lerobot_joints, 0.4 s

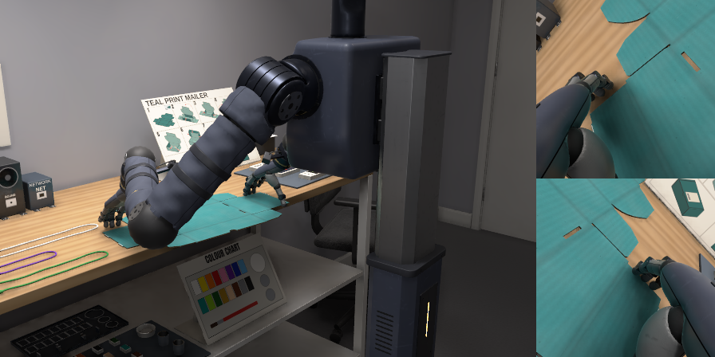R joints 39 54 -73 121 14 -72 73, 455 -204 864, 2 -5 -100, 100 0 2, 96, tips 16 -26 115, 21 120 116, 4 121 117, -12 117 116, -28 110 99. L joints 25 37 -35 103 29 -75 26, 532 228 868, -11 7 -99, -98 16 12, 96, tips 16 36 107, 21 -130 107, 4 -130 108, -13 -131 104, -30 -123 86. Torso joints 767. Base. Camera -639 1066 1418, 62 -73 -28, -76 -65 -1
{"right_j1.pos": 38.5, "right_j2.pos": 54.0, "right_j3.pos": -73.2, "right_j4.pos": 121.5, "right_j5.pos": 14.1, "right_j6.pos": -71.6, "right_j7.pos": 73.2, "right_grip.pos": 100, "right_thumb_x.pos": 15.6, "right_thumb_y.pos": -26.1, "right_thumb_z.pos": 114.9, "right_index_x.pos": 21.1, "right_index_y.pos": 120.4, "right_index_z.pos": 115.8, "right_middle_x.pos": 4.0, "right_middle_y.pos": 121.0, "right_middle_z.pos": 116.6, "right_ring_x.pos": -12.4, "right_ring_y.pos": 116.7, "right_ring_z.pos": 115.8, "right_little_x.pos": -27.8, "right_little_y.pos": 109.6, "right_little_z.pos": 98.6, "left_j1.pos": 24.7, "left_j2.pos": 37.1, "left_j3.pos": -34.8, "left_j4.pos": 103.0, "left_j5.pos": 28.5, "left_j6.pos": -75.3, "left_j7.pos": 26.4, "left_grip.pos": 100, "left_thumb_x.pos": 15.5, "left_thumb_y.pos": 35.9, "left_thumb_z.pos": 106.6, "left_index_x.pos": 21.1, "left_index_y.pos": -130.0, "left_index_z.pos": 106.7, "left_middle_x.pos": 3.8, "left_middle_y.pos": -130.3, "left_middle_z.pos": 108.0, "left_ring_x.pos": -12.7, "left_ring_y.pos": -130.8, "left_ring_z.pos": 104.3, "left_little_x.pos": -30.1, "left_little_y.pos": -122.7, "left_little_z.pos": 86.3, "t1.pos": 766.9, "forward.pos": 0.0, "left.pos": 0.0, "turn_left.pos": 0.0}

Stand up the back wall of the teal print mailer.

{"right_j1.pos": 38.5, "right_j2.pos": 54.1, "right_j3.pos": -73.3, "right_j4.pos": 121.1, "right_j5.pos": 15.1, "right_j6.pos": -71.5, "right_j7.pos": 72.9, "right_grip.pos": 100, "right_thumb_x.pos": 15.1, "right_thumb_y.pos": -25.4, "right_thumb_z.pos": 114.5, "right_index_x.pos": 21.1, "right_index_y.pos": 115.2, "right_index_z.pos": 118.8, "right_middle_x.pos": 3.9, "right_middle_y.pos": 116.9, "right_middle_z.pos": 118.5, "right_ring_x.pos": -12.4, "right_ring_y.pos": 116.0, "right_ring_z.pos": 115.8, "right_little_x.pos": -27.8, "right_little_y.pos": 109.7, "right_little_z.pos": 98.5, "left_j1.pos": 20.4, "left_j2.pos": 38.3, "left_j3.pos": -34.4, "left_j4.pos": 109.2, "left_j5.pos": 25.3, "left_j6.pos": -77.5, "left_j7.pos": 31.5, "left_grip.pos": 100, "left_thumb_x.pos": 15.5, "left_thumb_y.pos": 35.8, "left_thumb_z.pos": 106.6, "left_index_x.pos": 21.0, "left_index_y.pos": -129.3, "left_index_z.pos": 106.8, "left_middle_x.pos": 3.9, "left_middle_y.pos": -130.0, "left_middle_z.pos": 107.6, "left_ring_x.pos": -12.7, "left_ring_y.pos": -130.4, "left_ring_z.pos": 104.6, "left_little_x.pos": -30.6, "left_little_y.pos": -124.3, "left_little_z.pos": 83.9, "t1.pos": 766.6, "forward.pos": 0.0, "left.pos": 0.0, "turn_left.pos": 0.0}
